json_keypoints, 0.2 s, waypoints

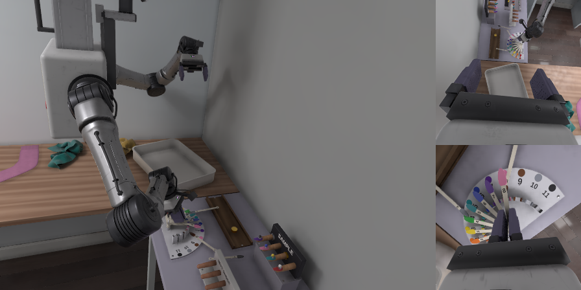R 318 -311 873, 38 -25 -89, -56 -83 0, 7. L 453 83 1306, -4 -80 -60, -100 8 -4, 94. Base. Camera 49 -1103 1614, 39 81 -45, 92 -36 14
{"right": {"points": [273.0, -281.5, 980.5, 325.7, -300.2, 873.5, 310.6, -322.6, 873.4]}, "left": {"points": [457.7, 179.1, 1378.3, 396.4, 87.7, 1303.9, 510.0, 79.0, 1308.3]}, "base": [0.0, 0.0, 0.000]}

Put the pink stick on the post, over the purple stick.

{"right": {"points": [273.0, -281.5, 975.5, 323.8, -303.1, 868.5, 312.5, -319.8, 868.4]}, "left": {"points": [457.7, 179.1, 1378.3, 396.4, 87.7, 1303.9, 510.0, 79.1, 1308.3]}}
